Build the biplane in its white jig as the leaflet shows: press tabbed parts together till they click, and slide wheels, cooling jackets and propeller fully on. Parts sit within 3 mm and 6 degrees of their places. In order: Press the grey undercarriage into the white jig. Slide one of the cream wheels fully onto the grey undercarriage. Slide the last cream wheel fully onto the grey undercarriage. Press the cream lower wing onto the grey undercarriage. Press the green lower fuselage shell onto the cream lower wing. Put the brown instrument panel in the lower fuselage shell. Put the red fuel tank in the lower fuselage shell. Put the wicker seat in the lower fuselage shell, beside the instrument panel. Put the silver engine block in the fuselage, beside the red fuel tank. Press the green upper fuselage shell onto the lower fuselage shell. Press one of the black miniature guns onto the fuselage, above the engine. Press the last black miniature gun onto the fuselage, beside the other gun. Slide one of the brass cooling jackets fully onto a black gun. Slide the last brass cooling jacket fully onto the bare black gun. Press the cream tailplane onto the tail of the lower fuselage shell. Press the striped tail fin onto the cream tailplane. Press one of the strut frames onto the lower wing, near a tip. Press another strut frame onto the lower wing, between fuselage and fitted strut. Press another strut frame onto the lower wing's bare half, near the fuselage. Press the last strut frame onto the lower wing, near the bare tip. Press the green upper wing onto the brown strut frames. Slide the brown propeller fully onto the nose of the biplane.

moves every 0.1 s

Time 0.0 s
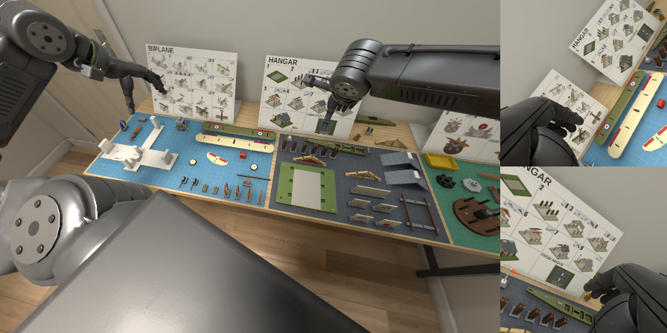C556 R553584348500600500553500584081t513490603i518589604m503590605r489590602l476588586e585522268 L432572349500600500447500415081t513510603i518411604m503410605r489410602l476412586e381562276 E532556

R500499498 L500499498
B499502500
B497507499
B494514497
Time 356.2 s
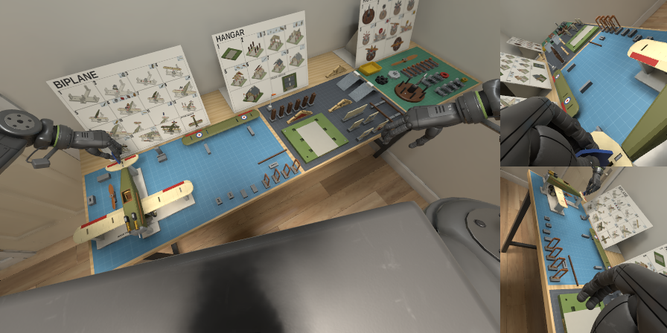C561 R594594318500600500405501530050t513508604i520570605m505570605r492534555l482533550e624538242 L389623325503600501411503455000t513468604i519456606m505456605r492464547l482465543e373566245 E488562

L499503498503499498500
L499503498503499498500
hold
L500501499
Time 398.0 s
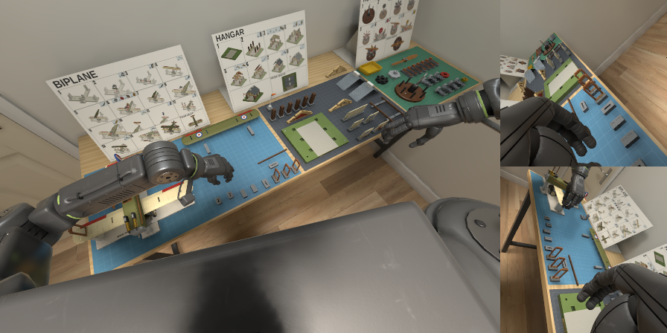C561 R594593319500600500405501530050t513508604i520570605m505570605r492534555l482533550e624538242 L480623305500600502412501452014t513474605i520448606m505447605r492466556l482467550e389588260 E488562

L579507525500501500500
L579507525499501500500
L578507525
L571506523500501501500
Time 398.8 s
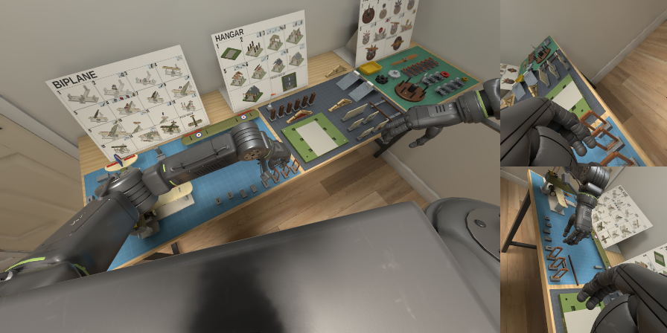C561 R593593318500600500405500530050t513508604i520570605m505570605r492534555l482533550e623538242 L519626318499600500412499453014t513474605i520448606m505447605r492466556l482467550e429596283 E488562

hold
L502500500
hold
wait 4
L498500498
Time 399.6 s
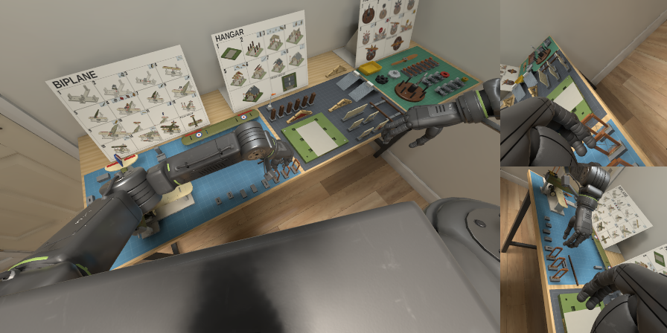C561 R593593318500600500405500530050t513508604i520570605m505570605r492534555l482533550e624538242 L521627319499600500412500453014t513474605i520448606m505447605r492466556l482467550e431596284 E488562

hold
hold
hold
hold
L499501499
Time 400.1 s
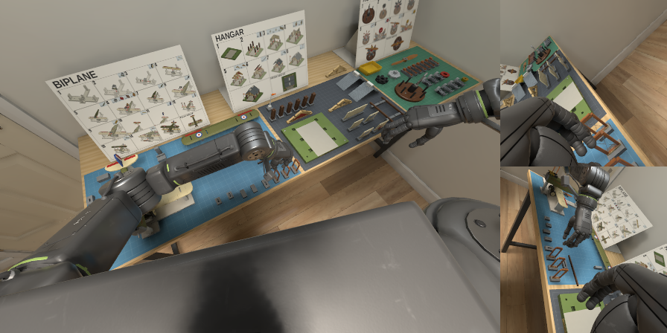C561 R593593318500600500405500530050t513508604i520570605m505570605r492534555l482533550e624538242 L521627319499600500412500453014t513474605i520448606m505447605r492466556l482467550e431596284 E488562

L499502499
L499504499500500499500
L499505499
L499507499
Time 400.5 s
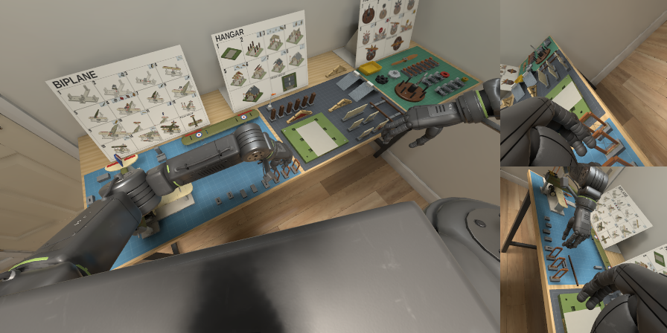C561 R593593318500600500405500530050t513508604i520570605m505570605r492534555l482533550e624538242 L521628319500600500412500453014t513474605i520448606m505447605r492466556l482467550e431597283 E488562

L499510499e500501499
L499514499
L499517499
L499518499
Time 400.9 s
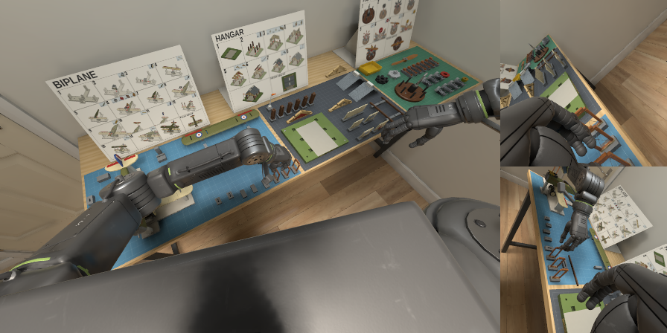C561 R593593318500600500405500530050t513508604i520570605m505570605r492534555l482533550e624538242 L521633319500600500412500453014t513474605i520448606m505447605r492466556l482467550e430597282 E488562

L500515499
L500510498
hold
hold
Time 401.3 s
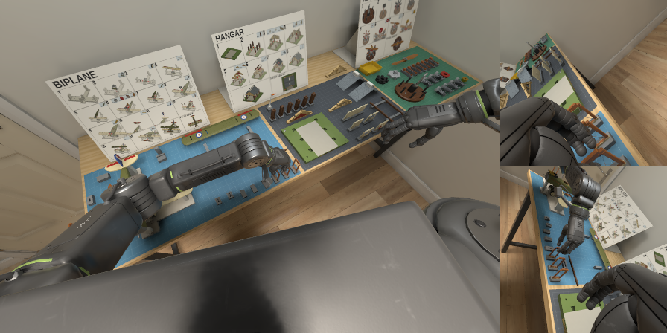C561 R593593318500600500405500530050t513508604i520570605m505570605r492534555l482533550e624538242 L521636319500600500412500453014t513474605i520448606m505447605r492466556l482467550e431599281 E488562

L499500499
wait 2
Lt500494500i500506500m500505500
hold
Lt500494500i500506500m500505500
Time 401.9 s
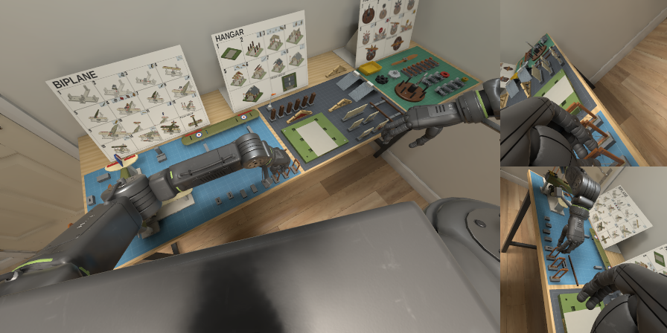C561 R593593318500600500405500530050t513508604i520570605m505570605r492534555l482533550e624538242 L521636319500600500412500453005t513470605i520453606m505451605r492466556l482467550e431599281 E488562

Lt500494500i500506500m500505500
Lt500494500m500505500
Lt500499499i500502499m500505500
Lt500493497i499504498m500502498r500500499l500500499
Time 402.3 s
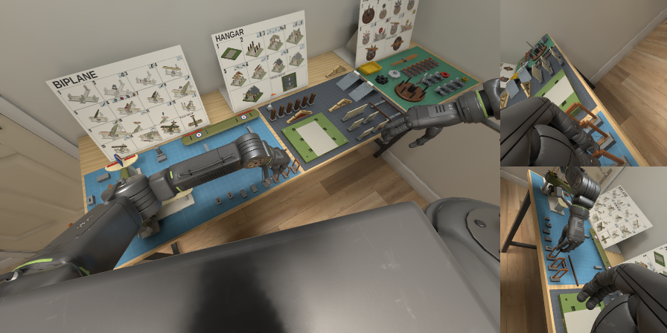C561 R593593318500600500405500530050t513508604i520570605m505570605r492534555l482533550e624538242 L521636319500600500412500453001t513469606i520455606m505455606r492466556l482467550e431599281 E488562

Lt501488495i499506497m500503497r500500497l500500498
Lt502484494i499504498l501500498
Ll501500498
Lt501487496r500500498l501500498
Lm499503499r500500498
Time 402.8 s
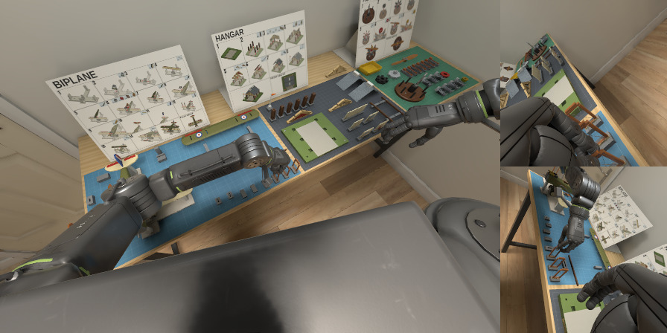C561 R593593318500600500405500530050t513508604i520570605m505570605r492534555l482533550e624538242 L521636319500600500412500453000t513468605i520457606m506455605r492466552l483467547e431599281 E488562

L499497499
L499493499r500500498l500500498
L499486499
L499478499
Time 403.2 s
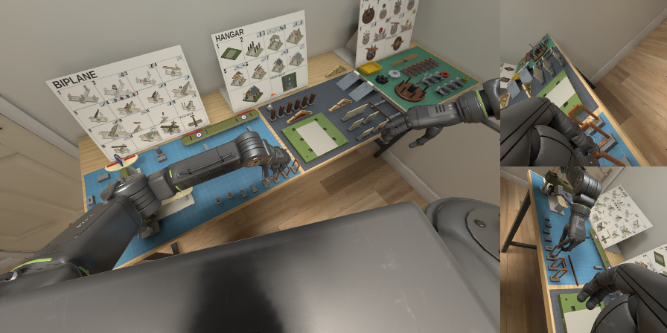C561 R593593318500600500405500530050t513508604i520570605m505570605r492534555l482533550e624538242 L521634319500600500412500453000t512468605i520458606m505455605r492466550l482467545e430598281 E488562

L499475499t502486495r500500498l500499498
L499476499
L500482499
hold
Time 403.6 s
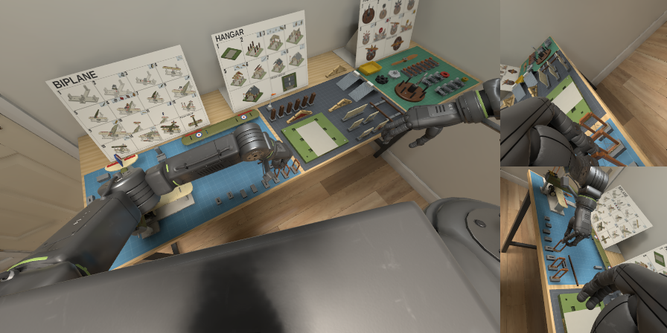C561 R593593318500600500405500530050t513508604i520570605m505570605r492534555l482533550e624538242 L521627319500600500412500453000t511468605i520458606m505454605r492466548l482466543e430596284 E488562

Lt504487495m500505497r500499499l500499499
L499498499
hold
hold
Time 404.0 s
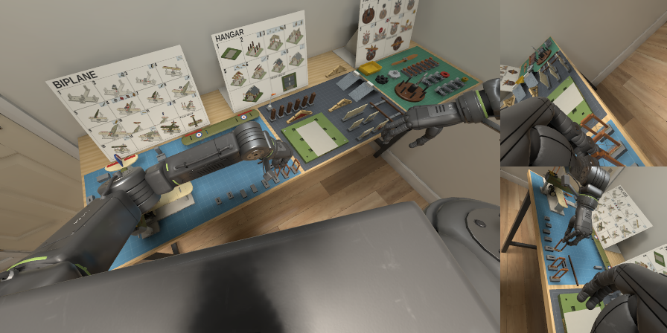C561 R593593318500600500405500530050t513508604i520570605m505570605r492534555l482533550e624538242 L521626319500600500412500453000t512468605i520458606m506455605r492465547l482465543e430596284 E488562

L494496497m499504498r499499500e495495503
L489492495500499500500e487490504
L478483492e475483505
L467475489e466482502
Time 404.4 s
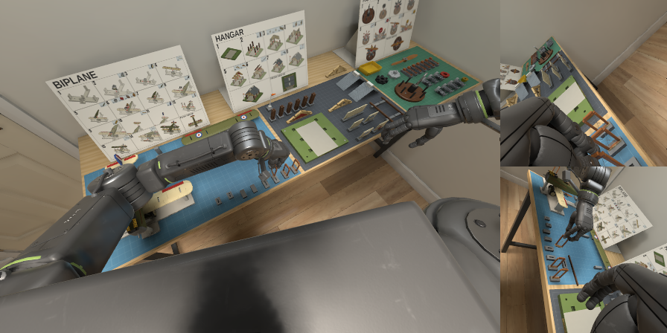C561 R593594318500600500405500530050t513508604i520570605m505570605r492534555l482533550e624538242 L517624318500600500412500452000t512468605i520458606m505454605r491465547l482465543e427593285 E488562

L454467485500499500500e453472501
L445460481499499500500e445467497
L439456479499499500500e438456494
L437457478499499500500e437456486
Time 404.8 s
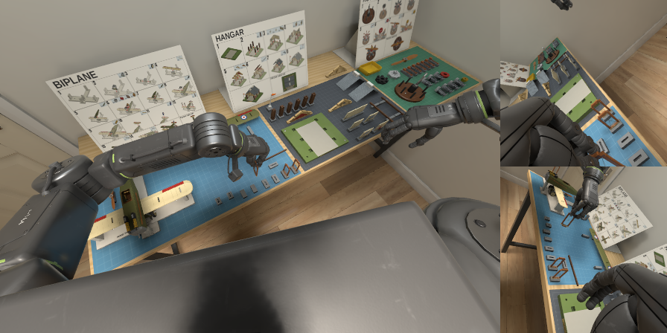C561 R593594318500600500405500530050t513508604i520570605m505570605r492534555l482533550e624538242 L500611312501600501413501451000t512468605i520457606m505454605r491465547l482465543e410584284 E488562

L434465477499498500500e437462473
L430476476499498500500
L427486475499497500500
L424493474499497500500
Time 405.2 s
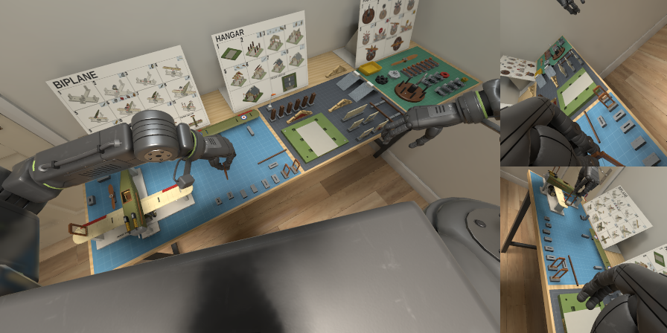C561 R594594318500600500405500530050t513508604i520570605m505570605r492534555l482533550e624538242 L481604306501600501414501449000t512468605i520457606m505454605r491465547l482465543e389573272 E488562

L423497473499497500500
L423499473499497500500
L423500473499497500500
L423500474499497500500
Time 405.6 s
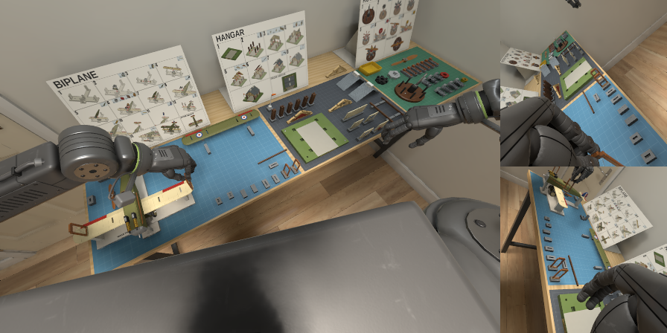C561 R594594319500600500405500530050t513508604i520570605m505570605r492534555l482533550e624538242 L457603298502600500416502446000t512468605i520457606m505454605r491465547l482465543e373565247 E488562

L423500474499497500500
L422499475499496500500
L422499475499496500500
L422499475499496500500
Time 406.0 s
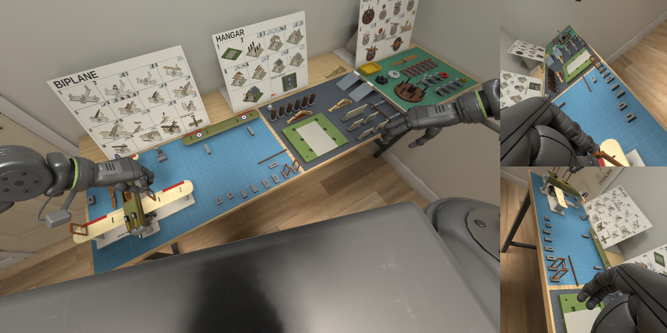C561 R594594319500600500405500530050t513508604i520570605m505570605r492534555l482533550e624538242 L429603289502600499418501443000t512468605i520457606m505454605r491465547l482465543e369550219 E488562

L422499474500496500500
L422500474500496500500
L425502476
L431508478500497500500
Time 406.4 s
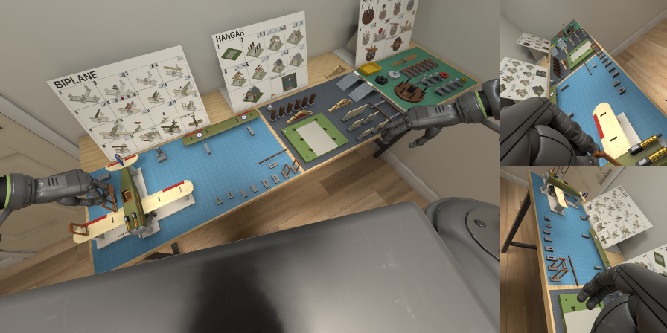C561 R594594319500600500405500530050t513508604i520570605m505570605r492534555l482533550e624538243 L405604282503600499420502440000t512468605i520457606m505454605r491465547l482465543e373538202 E488562

L449524483
L468539489
L485542494
L494536497
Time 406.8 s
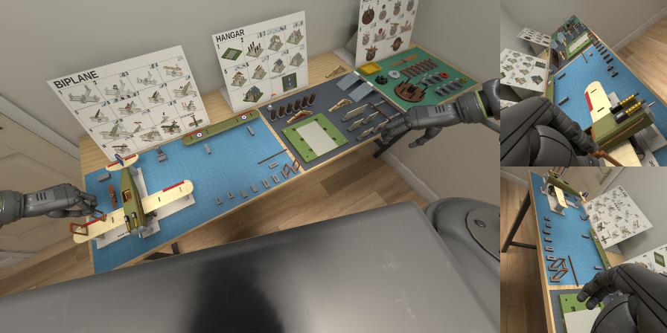C561 R594594319500600500405500530050t513508604i520570605m505570605r492534555l482533550e624538243 L395613279504600499421502439000t512468605i520457606m505454605r491465547l482465543e374538201 E488562

L498523499
hold
hold
hold
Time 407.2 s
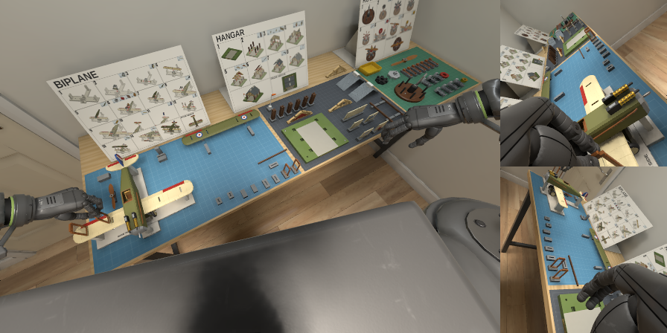C561 R594594319500600500405500530050t513508604i520570605m505570605r492534555l482533550e624538242 L395619278503600499421502438000t512468605i520457606m505454605r491465547l482465543e373539203 E488562

L500500499
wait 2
L499502498501502498500
L499503498502504495500
L499503499502504495500
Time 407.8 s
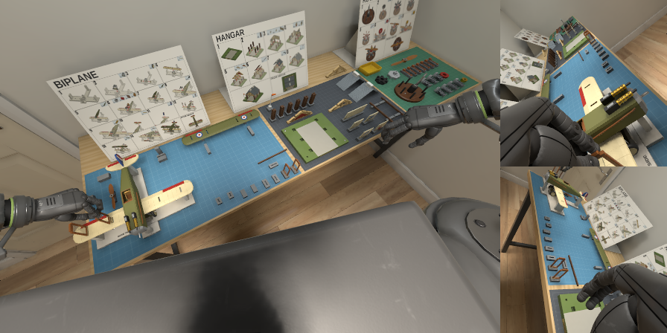C561 R594594319500600500405500530050t513508604i520570605m505570605r492534555l482533550e624538242 L395620278506600500420505440000t512468605i520457606m505454605r491465547l482465543e372540203 E488562

hold
hold
hold
Li499505498r500499499
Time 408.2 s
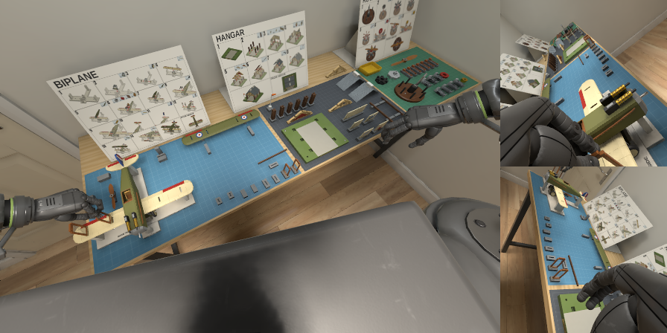C561 R594594319500600500405501530050t513508604i520570605m505570605r492534555l482533550e624538242 L395620278508600501419507442000t512468605i520457606m505454605r491465547l482465543e372540203 E488562

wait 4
L501500499
hold
hold
hold
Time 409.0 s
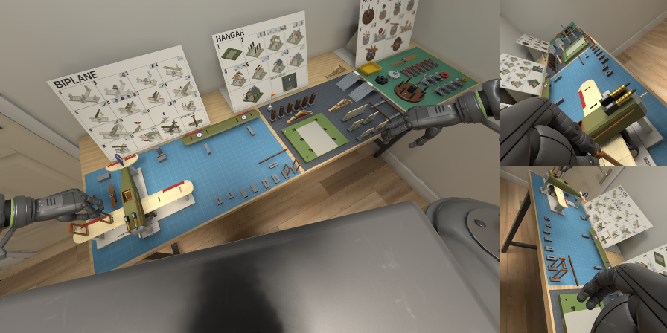C561 R594594319500600500405501530050t513508604i520570605m505570605r492534555l482533550e624538242 L395620278507600501419507442000t512468605i520458606m505454605r491464547l482465543e372540203 E488562

L500499500500498500500
L500499500500497501500
L500499500500497501500
hold
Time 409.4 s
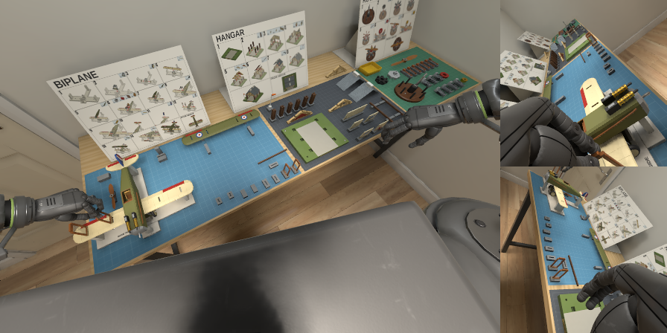C561 R594594319500600500405501530050t513508604i520570605m505570605r492534555l482533550e624538242 L395620278507600501420506440000t512468605i520458606m505454605r491464547l482465542e372540203 E488562

L500501499
L500503499
L500504499
L500504499
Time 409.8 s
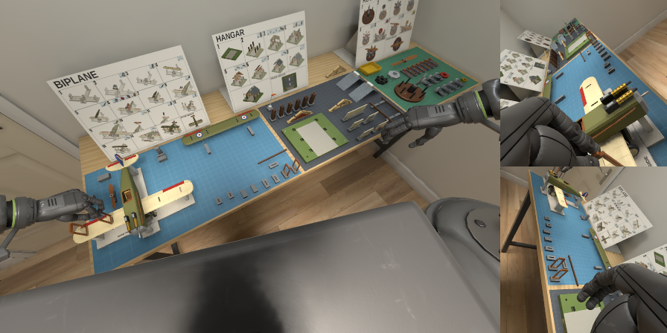C561 R594594319500600500405501530050t513508604i520570605m505570605r492534555l482533550e624538242 L395621278507600501421506439000t512468605i520458606m505454605r491464547l482465543e372540203 E488562

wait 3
L500500500
hold
hold
Lt505476490i497510496m500509496r500500501l500500501
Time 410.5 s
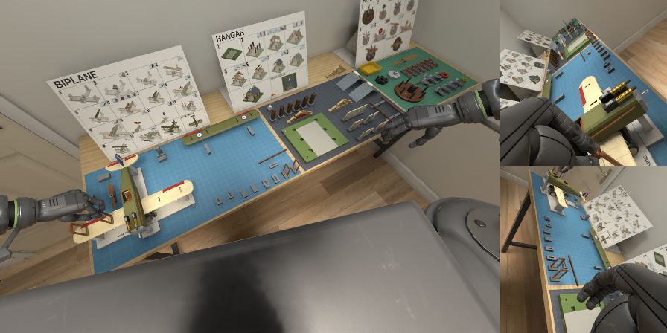C561 R594594319500600500405501530050t513508604i520570605m505570605r492534555l482533550e624538242 L395621278507600501421506439000t512468605i520457606m505454605r491464547l482465543e372540203 E488562

Lt507464479i495516491m499515491
Lt508459472i494520488m498519488
L500500499
Lt509460472i494522487m498520487r500500499
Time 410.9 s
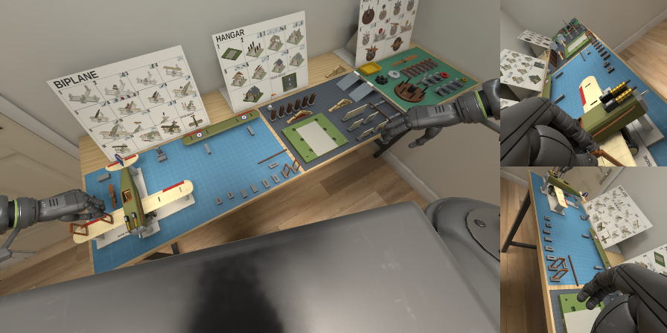C561 R594594319500600500405501530050t513508604i520570605m505570605r492534555l482533550e624538242 L395621278507600501421506439000t512465604i520456606m506454605r491464548l481465543e372540203 E488562

L500501499500499500500l500500499
L500502499
L500503499
L500504499
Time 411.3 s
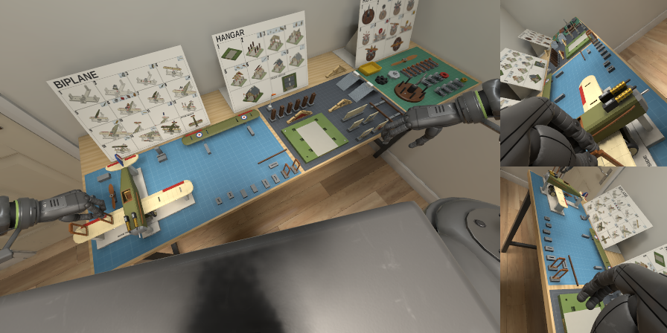C561 R594594319500600500405500530050t513508604i520570605m505570605r492534555l482533550e624538242 L395622278507600501421506439000t512465604i520457606m505454605r491464547l481465542e372541203 E488562

L500504500
L500505499
L499506499
L499508499
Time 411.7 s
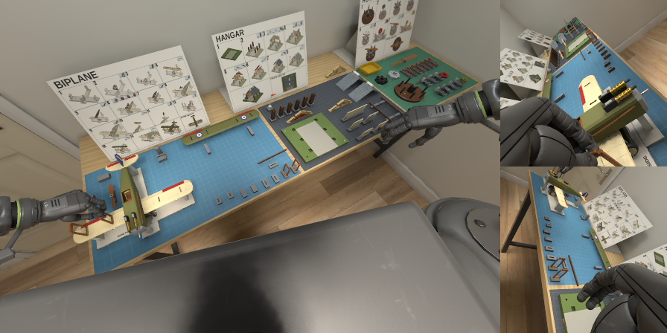C561 R594594319500600500405500530050t513508604i520570605m505570605r492534555l482533550e624538243 L395622278507600501421506439000t512465604i520457606m505454605r491464547l481465542e372541204 E488562

L499509499
hold
hold
Lt508461473i494522488
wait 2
L499505500
L498503500
L498502500
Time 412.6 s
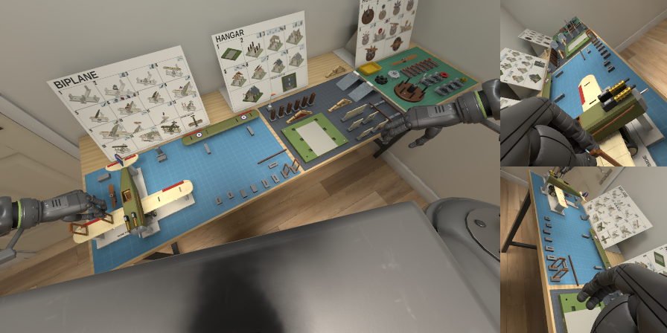C561 R594594319500600500405500530050t513508604i520570605m505570605r492534555l482533550e624538243 L395623279507600501421506439000t511465604i520457606m505454605r491464547l481465542e372541204 E488562

L499500499
L499499499
L499497500
hold
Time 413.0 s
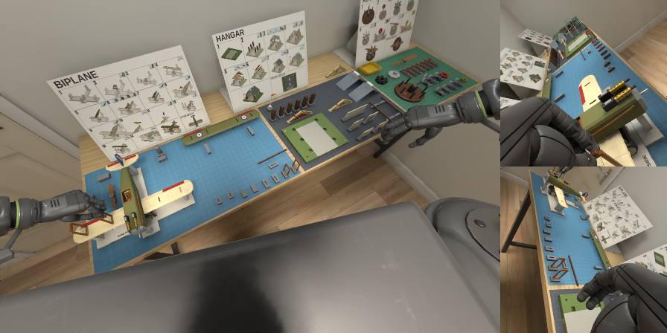C561 R594594319500600500405500530050t513508604i520570605m505570605r492534555l482533550e624538243 L395622278507600501421506439000t511465604i520457606m505454605r491464547l481465542e372541204 E488562

L500498500
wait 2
L500499500t503478490i497511495m499511495
L500500500t500499500i500501500m500501500
Lt500501500i500499500m501499500
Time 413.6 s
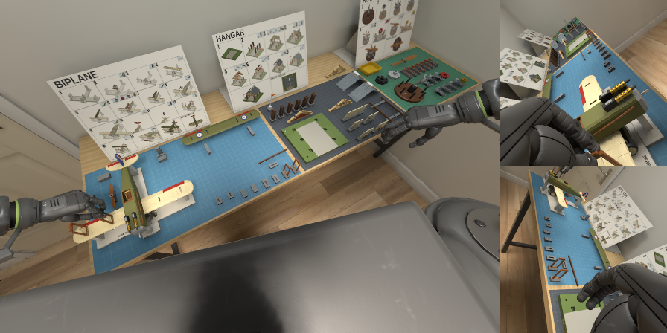C561 R594594319500600500405501530050t513508604i520570605m505570605r492534555l482533550e624538242 L395622278507600501421506439000t511467604i521456606m503454606r491464547l481465542e372541204 E488562

L500499500t500501500i500498500m501499500
L500494500t500501499i500497500m500498499
L501487500t500501499i501493501m500497500
L507479501t501505499i500488499m500493500r500500502l500501503
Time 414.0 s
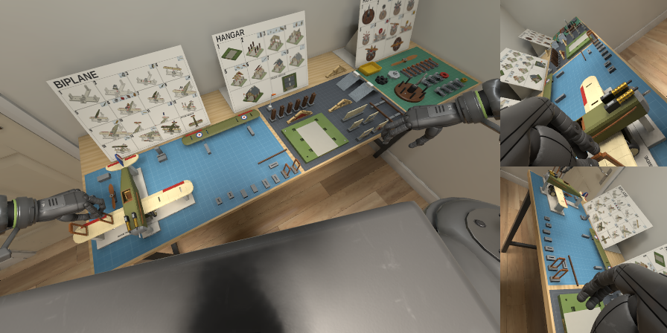C561 R594594319500600500405501530050t513508604i520570605m505570605r492534555l482533550e624538242 L395620278507600501421506439004t511470604i520456606m505451605r491464547l481465542e372540203 E488562

L516476504500501500500t501505500i500489500m501496500r500501503
L535483511r500502506l501502505
L553493517500502501500i500499499l501500503
L567502522500503501500t501500500r500500503l500500502
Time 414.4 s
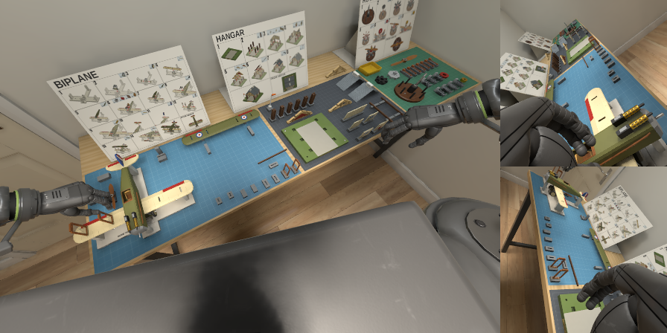C561 R594594319500600500405501530050t513508604i520570605m505570605r492534555l482533550e624538243 L401615281506600501421505439015t512474604i520445606m505447605r492466552l482467547e372540204 E488562

L574505524r500500502l500500501
L576506525501503500500r500500502l500500501
L577506525501502500500
L577506524501502500500l500500501e500548561
